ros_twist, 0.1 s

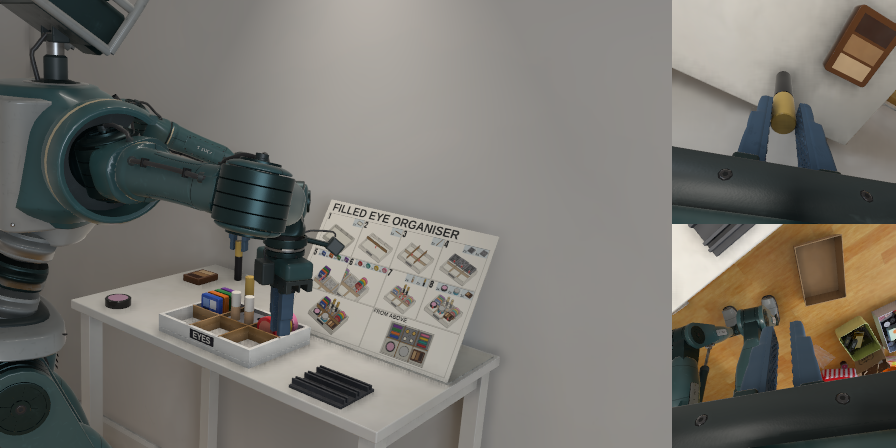R 298 -302 160, 0 0 -100, -5 -100 0, 13. L 573 381 92, 0 0 -100, -54 84 0, 22. Base. Camera -296 -1292 604, 56 80 -23, 83 -56 7

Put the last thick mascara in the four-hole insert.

right_twist: {linear: {x: 0.000, y: 0.000, z: 0.000}, angular: {x: 0.00, y: 0.00, z: 0.00}}
right_gripper: {position: 0.013}
left_twist: {linear: {x: 0.003, y: -0.001, z: 0.000}, angular: {x: 0.00, y: 0.00, z: 0.00}}
left_gripper: {position: 0.014}
cmd_vel: {linear: {x: 0.000, y: 0.000}, angular: {z: 0.00}}
